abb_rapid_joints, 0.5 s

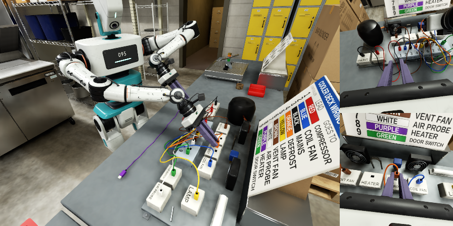R joints 82 2 -94 53 52 -48 51, 733 40 101, 68 20 -70, 28 -96 0, 15. L joints 113 31 -116 134 56 -89 123, 462 160 170, 67 20 -72, 29 -96 0, 23. Torso joints 388. Base. Camera 971 -449 599, -60 58 -55, 71 71 -3
T_ROB_R: MoveAbsJ [81.9,2.0,-94.0,53.1,52.2,-47.6,50.9], vmax, fine, tool0;
T_ROB_R: g_MoveTo 14.7;
T_ROB_L: MoveAbsJ [112.9,30.6,-115.9,134.0,56.0,-89.3,123.2], vmax, fine, tool0;
T_ROB_L: g_MoveTo 22.7;
Set_torso [387.9];
Set_base [0.0,0.0,0.0];

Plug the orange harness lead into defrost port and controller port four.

T_ROB_R: MoveAbsJ [79.5,1.2,-94.5,51.0,50.3,-45.5,51.4], vmax, fine, tool0;
T_ROB_R: g_MoveTo 0.0;
T_ROB_L: MoveAbsJ [112.9,30.6,-116.0,133.9,56.0,-89.2,123.1], vmax, fine, tool0;
